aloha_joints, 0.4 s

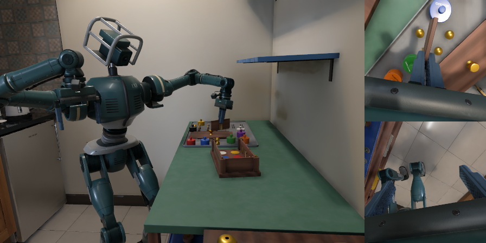R joints 114 63 -86 114 -69 108 -125, 372 -272 270, 0 0 -100, 0 -100 0, 110. L joints 55 108 -58 109 110 -87 80, 280 488 133, -6 -20 -98, -97 24 1, 5. Torso joints 315. Base. Camera 1240 -488 443, -78 58 -22, 60 80 -5
[0.952, 1.877, -1.019, 1.903, 1.924, -1.521, 1.389, 0.04, 1.995, 1.091, -1.503, 1.992, -1.197, 1.887, -2.173, 1.00, 0.315, 0.000, 0.000, 0.000]

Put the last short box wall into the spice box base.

[1.029, 1.422, -0.857, 1.764, 1.740, -1.804, 1.423, 0.00, 1.996, 1.092, -1.502, 1.992, -1.195, 1.889, -2.173, 1.00, 0.315, 0.000, 0.000, 0.000]
